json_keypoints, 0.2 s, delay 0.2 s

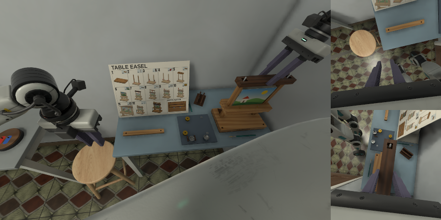R 362 -581 1017, 9 29 -95, 95 -30 0, 43. L 401 130 927, 0 0 -100, -38 -92 0, 30. Base. Head -23 53. Camera 139 -29 1351, 56 -24 -80, -39 -92 0
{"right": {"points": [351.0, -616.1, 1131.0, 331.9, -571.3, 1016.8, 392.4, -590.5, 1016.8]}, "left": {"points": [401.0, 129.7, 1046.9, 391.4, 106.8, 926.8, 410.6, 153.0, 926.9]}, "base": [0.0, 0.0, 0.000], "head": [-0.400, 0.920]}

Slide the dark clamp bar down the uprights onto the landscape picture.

{"right": {"points": [351.1, -616.3, 1125.4, 337.0, -573.1, 1011.1, 388.0, -589.3, 1011.2]}, "left": {"points": [401.0, 129.8, 1046.9, 391.4, 106.9, 926.9, 410.6, 153.1, 926.9]}}
